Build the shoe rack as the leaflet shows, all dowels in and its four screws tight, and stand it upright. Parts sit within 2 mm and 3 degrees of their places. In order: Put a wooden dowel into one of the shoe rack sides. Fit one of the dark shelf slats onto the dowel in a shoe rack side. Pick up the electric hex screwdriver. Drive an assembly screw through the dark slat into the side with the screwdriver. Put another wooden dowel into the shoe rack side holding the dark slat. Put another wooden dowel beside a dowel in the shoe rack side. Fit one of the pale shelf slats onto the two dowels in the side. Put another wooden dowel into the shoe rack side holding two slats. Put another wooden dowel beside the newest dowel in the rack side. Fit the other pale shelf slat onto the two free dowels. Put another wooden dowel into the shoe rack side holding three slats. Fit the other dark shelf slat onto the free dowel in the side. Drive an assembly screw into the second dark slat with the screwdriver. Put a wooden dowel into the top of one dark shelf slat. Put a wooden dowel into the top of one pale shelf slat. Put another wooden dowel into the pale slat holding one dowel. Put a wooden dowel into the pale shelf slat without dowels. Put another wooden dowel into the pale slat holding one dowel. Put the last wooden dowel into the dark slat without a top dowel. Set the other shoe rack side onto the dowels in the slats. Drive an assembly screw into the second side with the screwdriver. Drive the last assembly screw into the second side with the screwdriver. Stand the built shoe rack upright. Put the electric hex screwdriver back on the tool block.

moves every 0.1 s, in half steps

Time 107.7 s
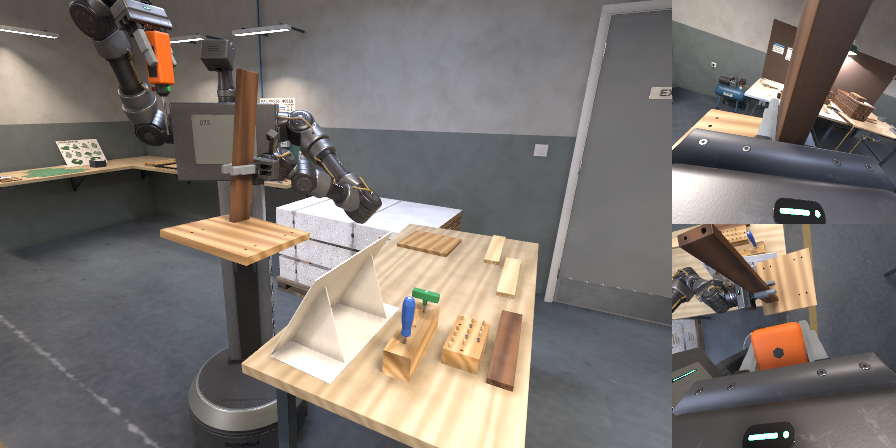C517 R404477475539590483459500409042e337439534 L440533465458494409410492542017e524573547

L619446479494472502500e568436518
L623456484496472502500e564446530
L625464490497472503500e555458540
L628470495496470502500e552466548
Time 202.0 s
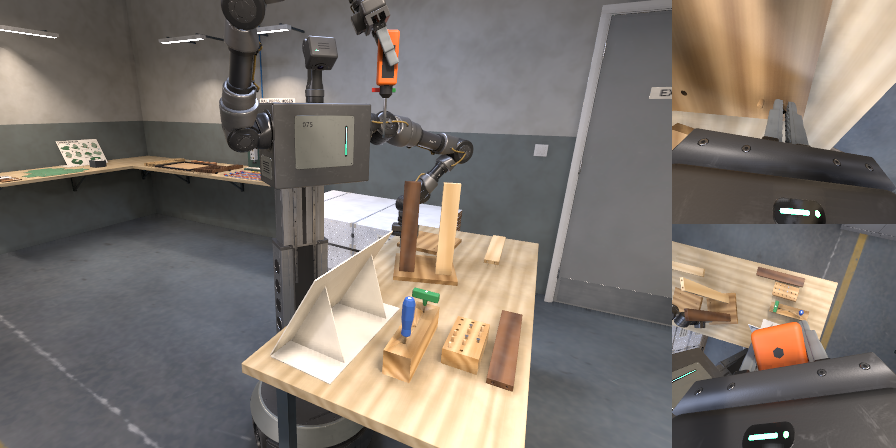C517 R531477467543590499499500400042e447439495 L574650625500600500405500530006e626540643

L500518500
L500520500
L500518500
hold
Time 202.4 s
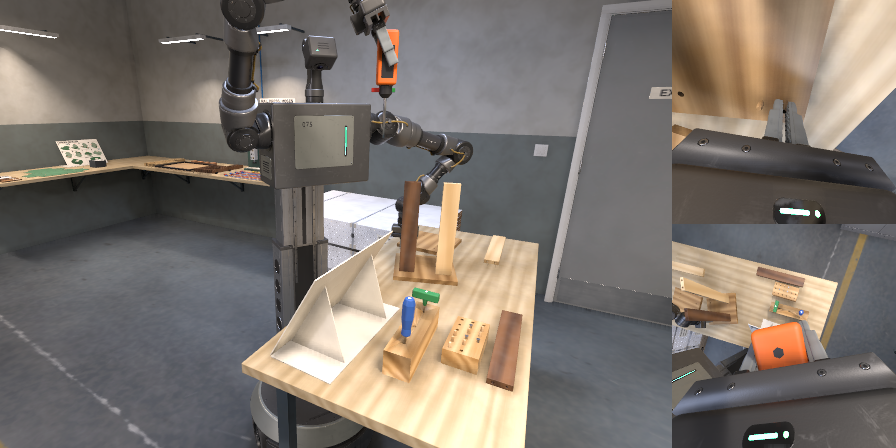C517 R531477467543590499499500400042e447439495 L574651625500600500405500530006e626541642

L500514500
hold
hold
L499508498
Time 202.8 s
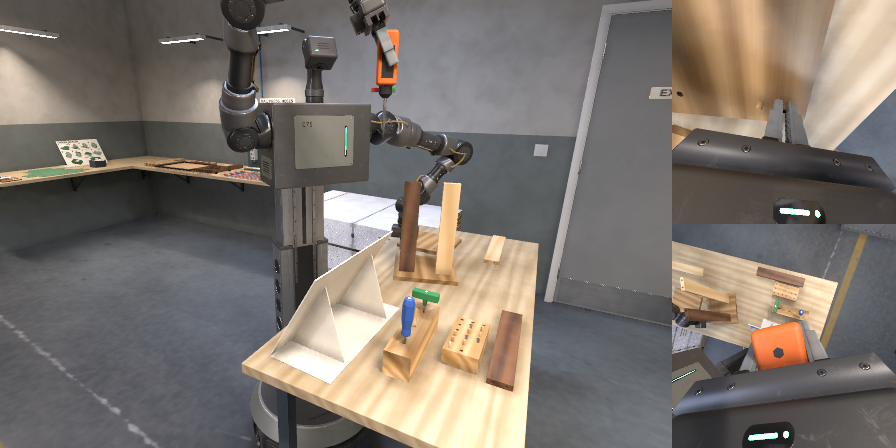C517 R531477467543590499499500400042e447439495 L574652625500600500405500530006e626542642

L499504498500500500511
hold
L499502498
hold
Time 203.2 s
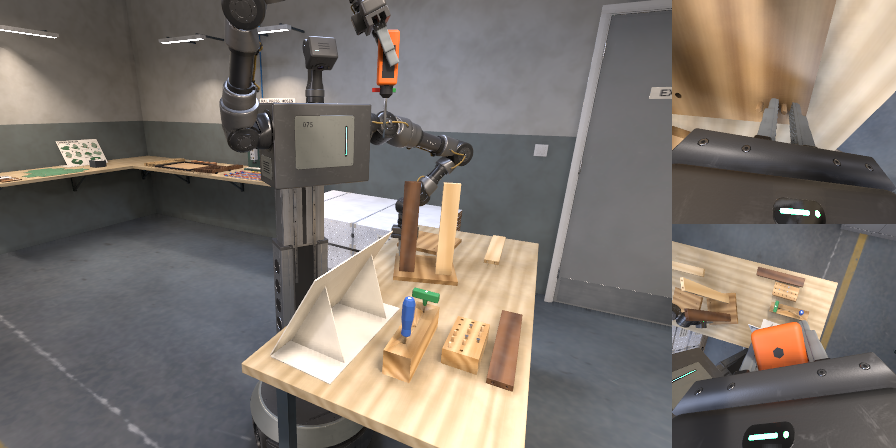C517 R532477467543590499499500400042e447439495 L574652625500600500405500530017e626542642

hold
L500490500
L501480502500500500540
L505464502500500500540
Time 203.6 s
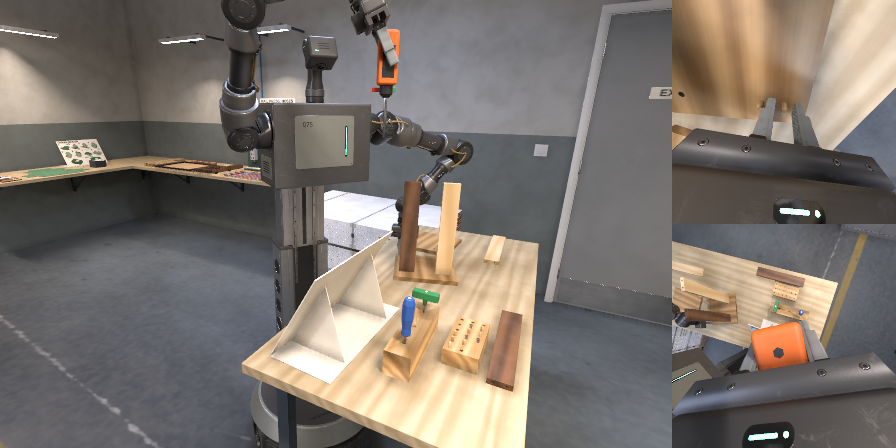C517 R532477467543590499499500400042e447439495 L574651625500600500405500530031e626541643

L512454504500500500540
L544456512505502496532
L573470524509504496500
L598480533513504495500
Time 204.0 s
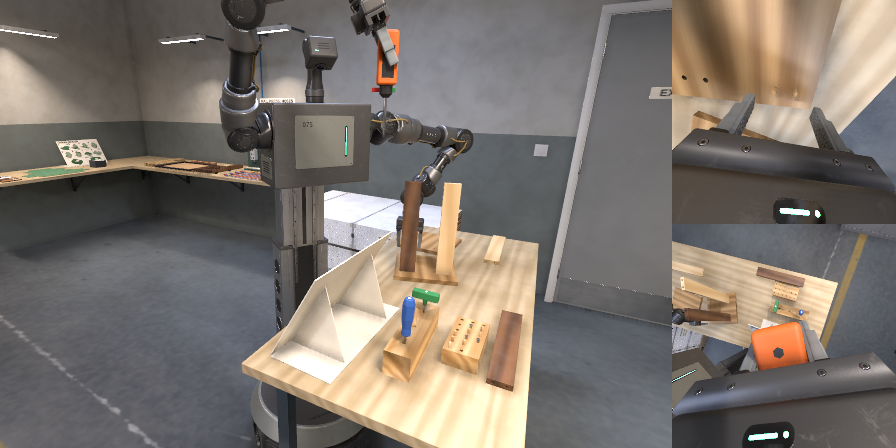C517 R531477467543590499499500400042e447439495 L582643627502600503405501531078e626529647

L608480538515504494500
L614480540517504493500
L616480541517504493500
L620480539517504493500e486464525
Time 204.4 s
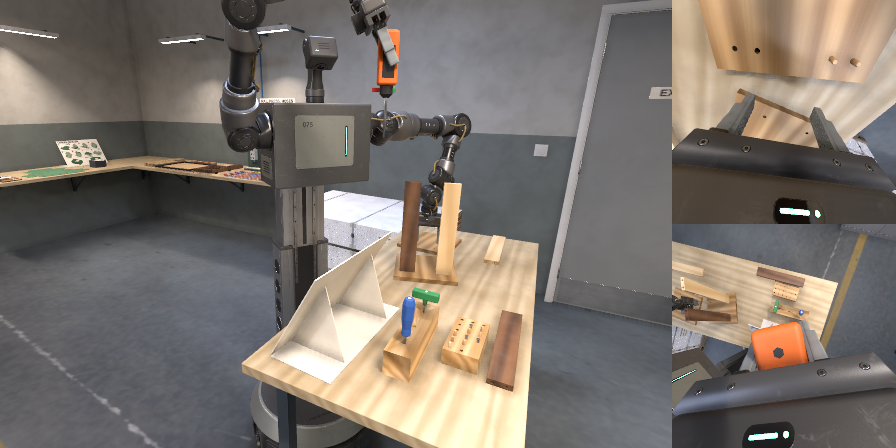C517 R532477467543590499499500400042e447439495 L601639633505599512406501534078e624516653

L617478538517504493500
L615478539517506493500
L618478540517506493500
L617480538517506493500
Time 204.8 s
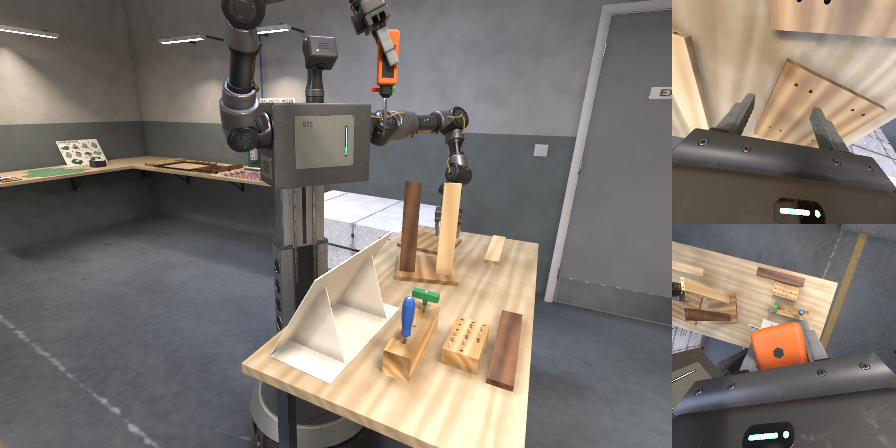C517 R531477467543590499499500400042e447439495 L625635641510597522407501537078e622512656

L619480538517504493500
L615480539517504493500
L615478537515504494500
L615478537514506492500
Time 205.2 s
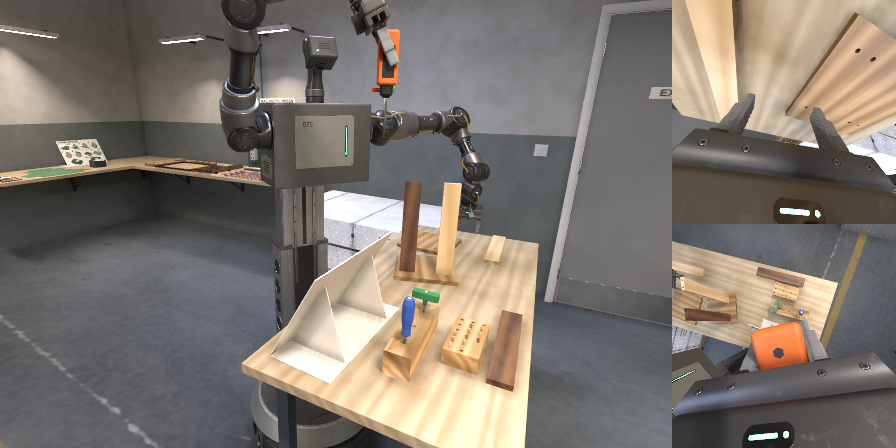C517 R532477467543590499499500400042e447439495 L651630650515593534408500540078e623513654

L615478537516506491500
L617478538516506491500
L612480536517506493500
L601482534515504494500
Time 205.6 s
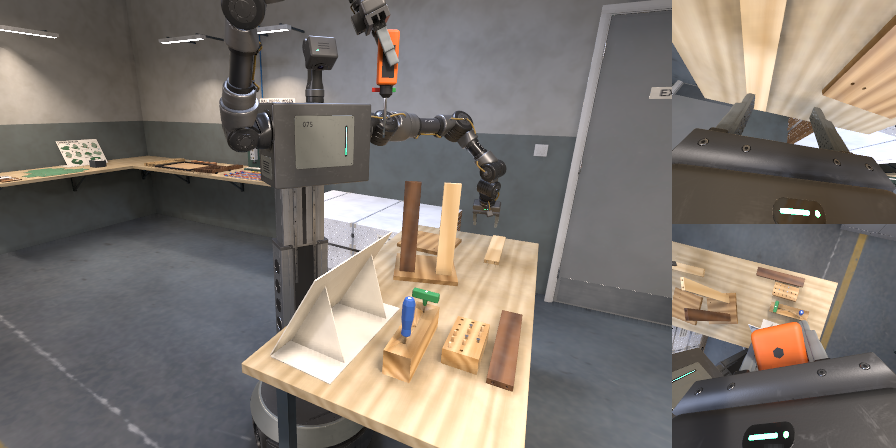C517 R531477467543590499499500400042e447439495 L672626657520589541410501543078e626518649

L582484527513504495500
L565486521508504494500
L547490515507504495500
L530494509505502496500
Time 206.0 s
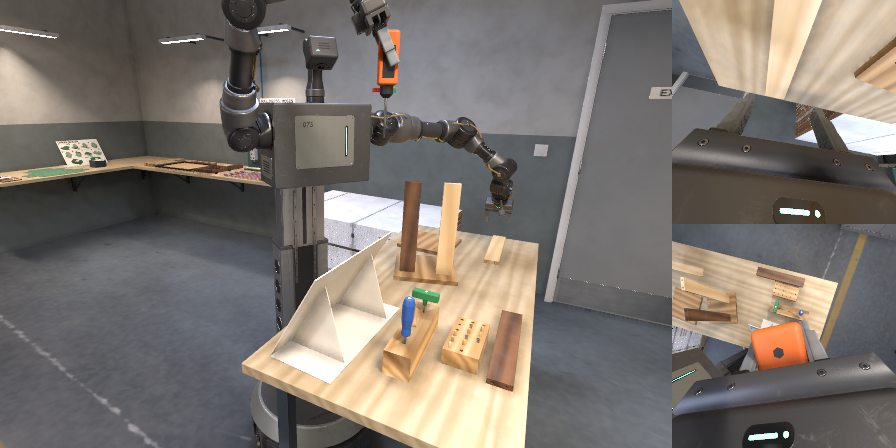C517 R532477467543590499499500400042e447439495 L688623662524585547411500545078e628523644

L518496506
L510498503
hold
hold
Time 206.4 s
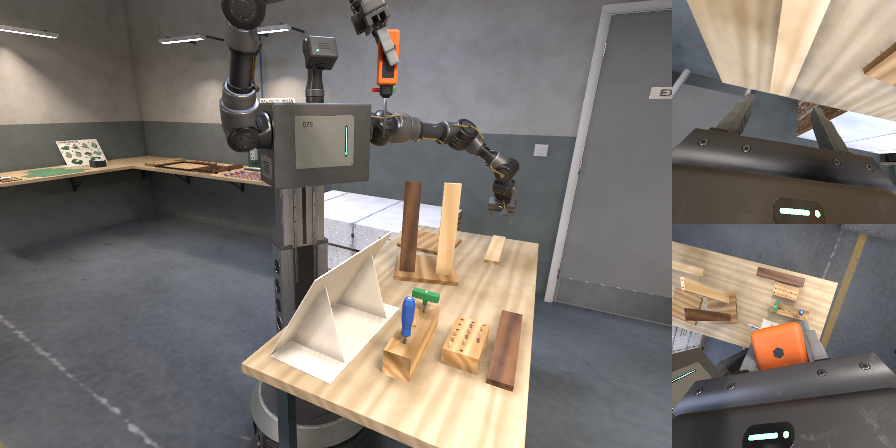C517 R532477467543590499499500400042e447439495 L691623663525584548411500546078e629525643

hold
L498506501
L498516501
L499534503
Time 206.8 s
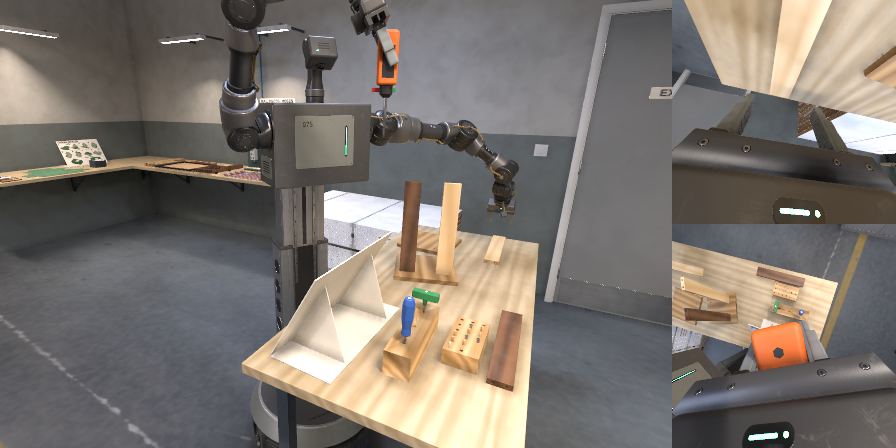C517 R531477467543590499499500400042e447439495 L691625663525584548411500546078e629526642

L502550504502500499500
L501568502
L501576502
L499578503
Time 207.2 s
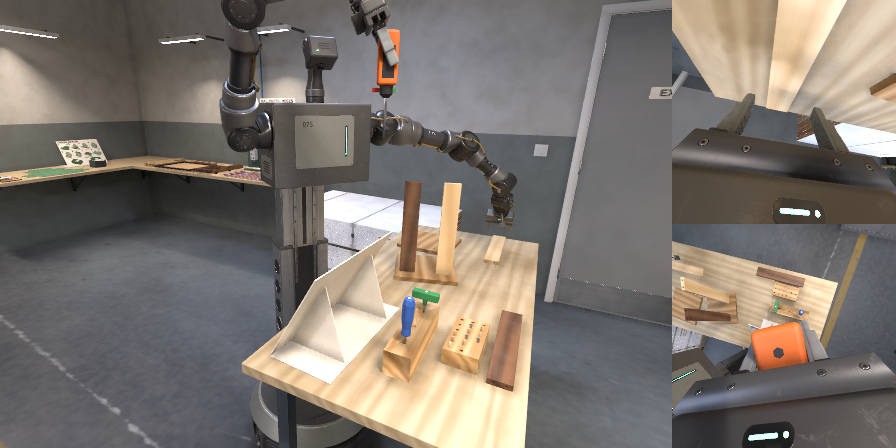C517 R532477467543590499499500400042e447439495 L691639663525584549411500546078e630536636

L499572503
L499568503
L498558501
L500542500e490548465
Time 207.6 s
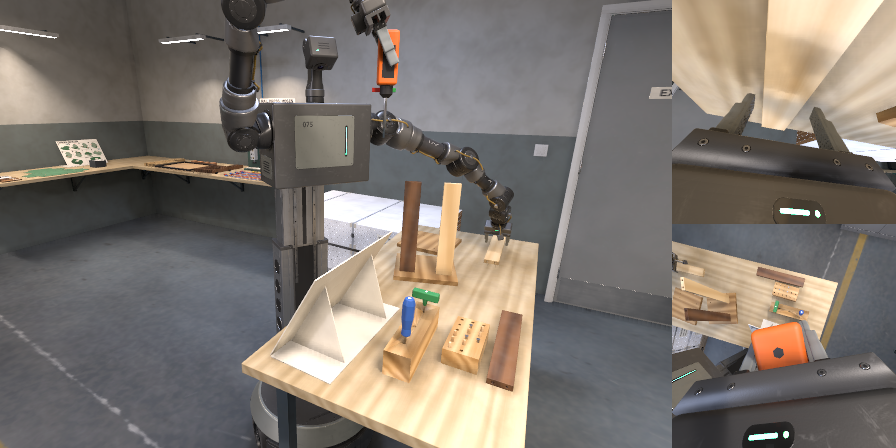C517 R532477467543590499499500400042e447439495 L691652664525584549411500546078e628550628

L500528500
L502518499
L498512501
L498506501
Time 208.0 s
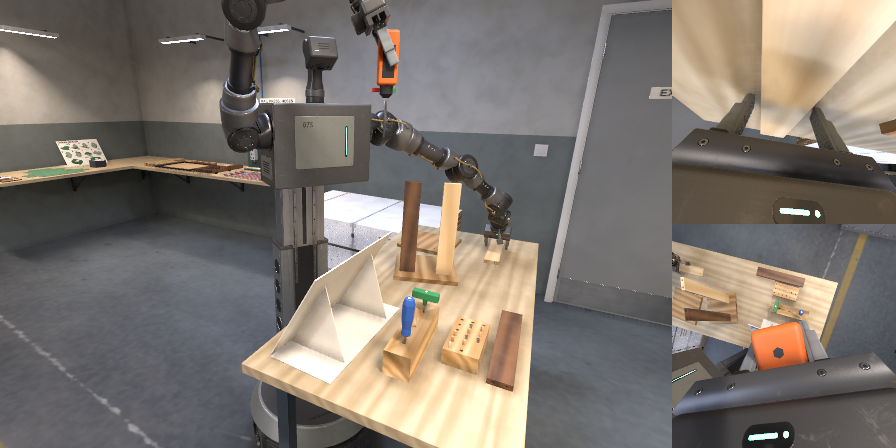C517 R532477467543590499499500400042e447440495 L691655663525584549411500546078e626557624

hold
L500500500
L500500500500502500460
L500500500500502500460
L500500500500500500460
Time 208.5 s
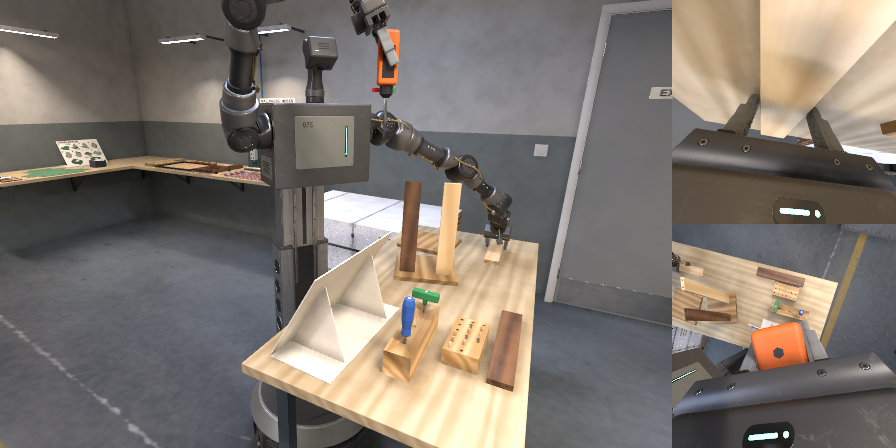C517 R532477467543590499499500400042e447440495 L691656663525584549411500546068e626557624

L500500500500500500460
L498500501500500500490
L498500501500500500490
L498500501500500500490
